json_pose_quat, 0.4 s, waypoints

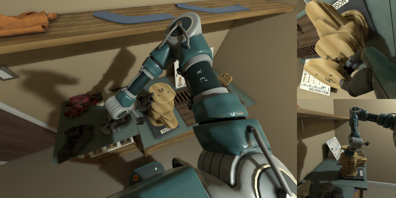R 431 -163 292, 46 -89 0, 0 0 -100, 11, tips 14 33 124, 23 58 125, 6 58 125, -10 43 56, -22 42 51. Base. Head -20 53. Camera 123 -28 720, 56 -20 -80, -34 -94 0
{"arm": {"position": [0.431, -0.163, 0.292], "rotation": [0.169, -0.170, 0.685, -0.688], "gripper": 0.011, "thumb": [0.014, 0.033, 0.124], "index": [0.023, 0.058, 0.125], "middle": [0.006, 0.058, 0.125], "ring": [-0.010, 0.043, 0.056], "little": [-0.022, 0.042, 0.051]}, "base": [0.000, 0.000, 0.000], "head": [-0.351, 0.930]}

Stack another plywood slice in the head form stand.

{"arm": {"position": [0.430, -0.162, 0.287], "gripper": 0.000, "thumb": [0.015, 0.050, 0.118], "index": [0.022, 0.049, 0.122], "middle": [0.006, 0.050, 0.121], "little": [-0.021, 0.041, 0.051]}, "head": [-0.350, 0.929]}
